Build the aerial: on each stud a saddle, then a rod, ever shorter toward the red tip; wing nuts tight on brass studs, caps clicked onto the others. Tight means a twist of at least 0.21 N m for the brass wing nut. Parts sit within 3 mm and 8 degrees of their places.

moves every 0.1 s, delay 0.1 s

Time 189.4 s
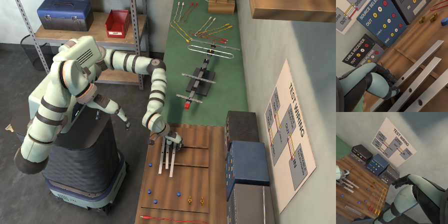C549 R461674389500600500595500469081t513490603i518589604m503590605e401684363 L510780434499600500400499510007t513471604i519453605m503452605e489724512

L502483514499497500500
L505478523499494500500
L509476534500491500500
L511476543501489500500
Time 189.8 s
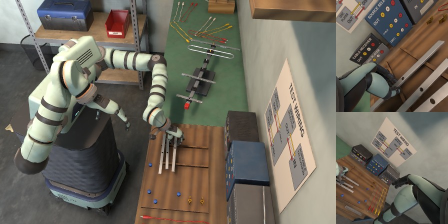C549 R461674389500600500595500469081t513490603i518589604m503590605e401684363 L512774440500600499400500505007t513471604i519453605m503452605e490720516

L512476548501488500500
L513477550500487500500
L513477549500487500500
L513477549501487500500
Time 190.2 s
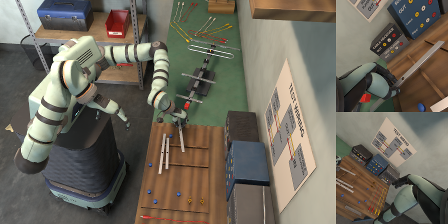C549 R461674389500600500595500469081t513490603i518589604m503590605e401684363 L518764459500600499401500487007t513471604i519453605m503452605e491712532

L513477549501487500500
L513480550501487500500
L513487552501487500500
L514493553501487500500
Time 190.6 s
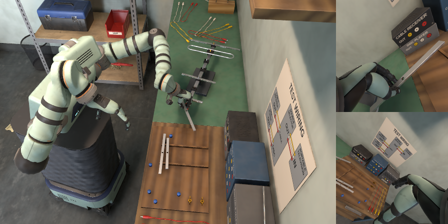C549 R461674389500600500595500469081t513490603i518589604m503590605e401684363 L524756481501600499405501468007t513471604i519453605m503452605e487705548

L514496553501486500500
L514498553501486500500
L514498552501487500500t504480492m501507497
L514498552501487499500
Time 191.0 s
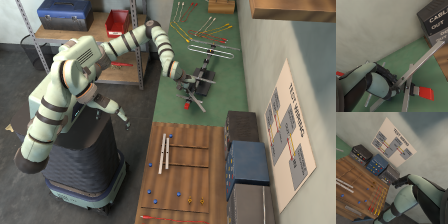C549 R461674389500600500595500469081t513490603i518589604m503590605e401684363 L531754504501600500414501450007t513471604i519453605m503452605e483704562

L514498552501486499500
L513499552501486500500
L513499552501487500500
L514498552501487499500
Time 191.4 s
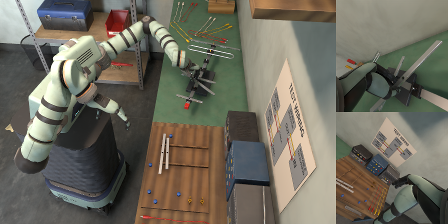C549 R461674389500600500595500469081t513490603i518589604m503590605e401684363 L537754527501600501426501433007t514471604i519453605m504452605e477705573

L514498551501486499500
L513498551501487500500
L513498551501487499500
L513499550501487499500
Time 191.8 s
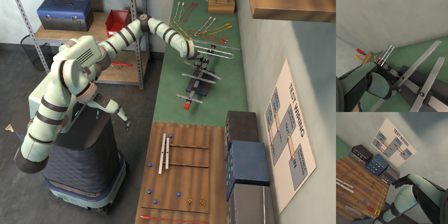C549 R461674389500600500595500469081t513490603i518589604m503590605e401684363 L544754550501600502441502419007t514471604i519453605m504452605e473707580

L512500546500488499500
L510501539501490499500
L507503527501493499500
L504504516501496500500
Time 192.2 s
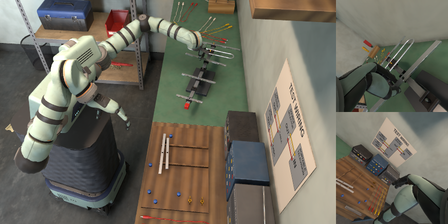C549 R461674389500600500595500469081t513490603i518589604m503590605e401684363 L550755570501600502456502410007t514471604i519453605m504452605e471709582

L501502507501498500500
L499500501500499499500
hold
hold
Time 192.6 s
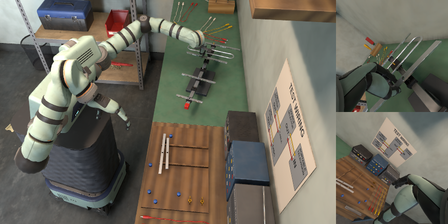C549 R461674389500600500595500469081t513490603i518589604m503590605e401684363 L551757575501600503460503408007t514471604i519452605m504452605e472710582

hold
hold
L499498499
L499498498
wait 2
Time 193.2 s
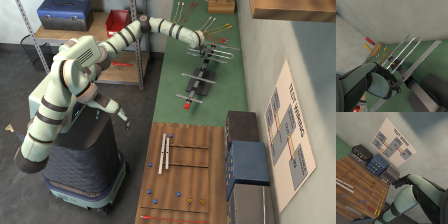C549 R461674389500600500595500469081t513490603i518589604m503590605e401684363 L551757574501600503460503408007t514471604i519452605m504452605e472710582

hold
L499499500500499499500
L499500500
L500501500500498499500
L500501500t501480492i498514494
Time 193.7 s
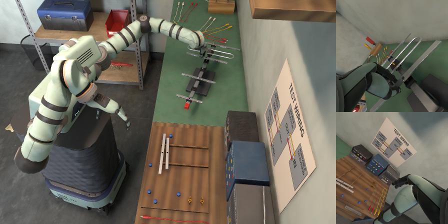C549 R461674389500600500595500469081t513490603i518589604m503590605e401684363 L551757574502600503461503408007t514471604i519452605m504452605e472710582

L499500499500499499500
L499499499
L499500500
L498501500
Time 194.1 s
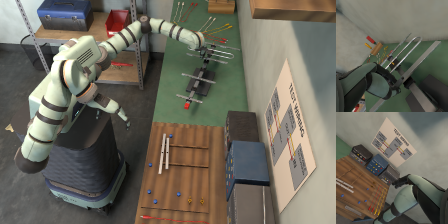C549 R461674389500600500595500469081t513490603i518589604m503590605e401684363 L552758574503600503463504407007t513471604i517452605m504452605e472710582

L498501500
L499501500
hold
hold
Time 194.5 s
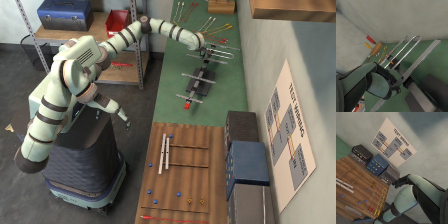C549 R461674389500600500595500469081t513490603i518589604m503590605e401684363 L552759574503600503463504407007t513471604i517452605m504452605e472711582

hold
L499499500
L499501500499501499500
L499502500
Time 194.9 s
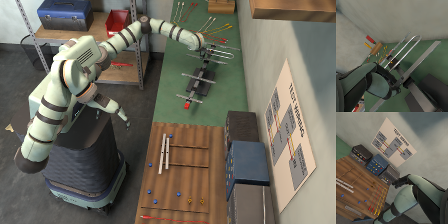C549 R461674389500600500595500469081t513490603i518589604m503590605e401684363 L552760574503600503463504407007t513471604i517452605m504452605e472711582

L499502500
L499502500
L499501500
L498500499
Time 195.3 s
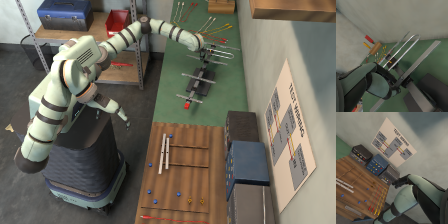C549 R461674389500600500595500469081t513490603i518589604m503590605e401684363 L552762574504600502462503407007t513471604i517452605m504452605e472711582

hold
L499498500
hold
hold
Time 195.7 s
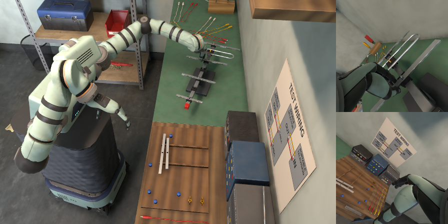C549 R461674389500600500595500469081t513490603i518589604m503590605e401684363 L552762574504600502462503407007t513471604i517452605m504452605e472711582

Lt501485494i499511496m500505498
Lt500495499i500504499m500502500
Lt500501500i500499500m500499500
Lt500501500
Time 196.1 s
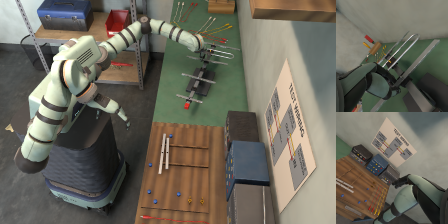C549 R461674389500600500595500469081t513490603i518589604m503590605e401684363 L552762574504600502462503407008t513472604i517452606m504452605e472712582

Lt500501500i500498500m500498500
Lt500502500i500498500m500497500
Lt500505500i500494500m500495500
Lt500504500
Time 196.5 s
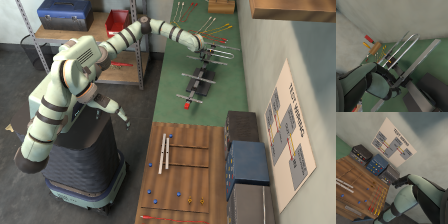C549 R461674389500600500595500469081t513490603i518589604m503590605e401684363 L552762574504600502462503407012t513474605i517450606m504449605e472712582

Lt500502500m500497500
hold
Lm500499500
L498497500
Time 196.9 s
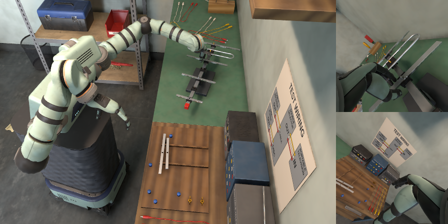C549 R461674389500600500595500469081t513490603i518589604m503590605e401684363 L552762574504600502462503407020t513478605i517444606m504445605e472712582

L498496499
L498493498
L497489494500501500500m500499500
L494484485500504500500
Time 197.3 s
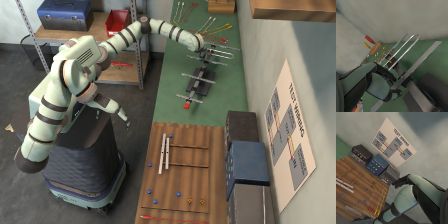C549 R461674389500600500595500469081t513490603i518589604m503590605e401684363 L552761574504600502462503407021t513478605i517444606m504445605e472711582

L491482475500506500500
L488486465500508501500
L485492456500510501500e504493492
L484495451500512501500
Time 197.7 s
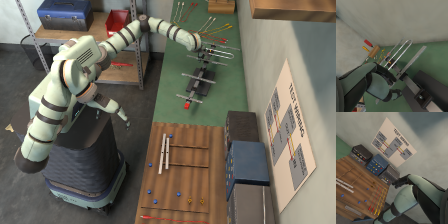C549 R461674389500600500595500469081t513490603i518589604m503590605e401684363 L548755563504600502454503411021t513478605i517444606m504444605e472709582

L484497450500512501500
L483498450499512501500
L483499450499512501500
L483499450499512501500
